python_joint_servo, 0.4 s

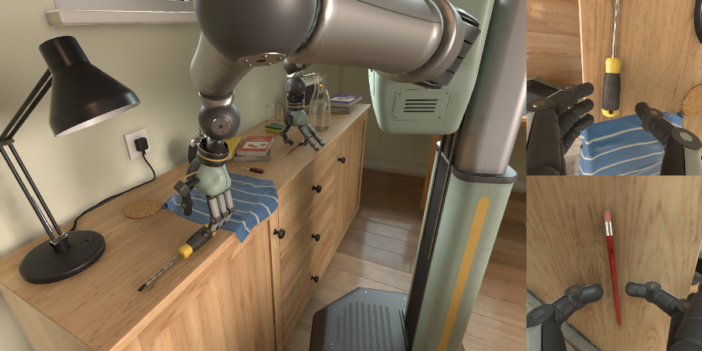R joints 108 75 -128 125 -70 -7 -26, 374 -373 237, 0 1 -100, -96 28 0, 24, tips 0 -22 129, 23 103 129, 0 20 131, -23 98 133. L joints 111 59 -123 127 -64 -16 -43, 486 281 302, 31 0 -95, 91 -29 30, 53, tips 0 36 145, 23 -34 146, 0 -34 147, -23 -34 146. Torso joints 690. Base. Camera 192 799 667, 24 -87 -43, -97 -24 -6
right.servo_j([1.877, 1.302, -2.226, 2.179, -1.221, -0.131, -0.457])
right.gripper.move(0.024)
right.move_thumb(0.000, -0.022, 0.129)
right.move_index(0.023, 0.103, 0.129)
right.move_middle(0.000, 0.020, 0.131)
right.move_ring(-0.023, 0.098, 0.133)
left.servo_j([1.945, 1.027, -2.143, 2.217, -1.123, -0.283, -0.752])
left.gripper.move(0.053)
left.move_thumb(0.000, 0.036, 0.145)
left.move_index(0.023, -0.034, 0.146)
left.move_middle(0.000, -0.034, 0.147)
left.move_ring(-0.023, -0.034, 0.146)
torso.move(0.690)
base.move(0.000, 0.000, 0.000)

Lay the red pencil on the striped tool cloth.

right.servo_j([1.771, 1.299, -2.177, 2.147, -1.179, -0.171, -0.487])
right.move_index(0.023, 0.102, 0.129)
right.move_ring(-0.023, 0.102, 0.130)
left.servo_j([1.942, 1.025, -2.144, 2.214, -1.120, -0.284, -0.753])
left.gripper.move(0.052)
left.move_index(0.023, -0.033, 0.147)
torso.move(0.692)
